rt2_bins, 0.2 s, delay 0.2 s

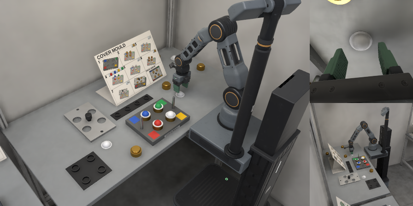R 430 -21 934, 0 0 -100, -2 -100 0, 61. Base. Camera -421 1027 1967, 54 -53 -65, -70 -72 1

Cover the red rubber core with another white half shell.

0 128 128 115 127 127 128 102 128 128 128
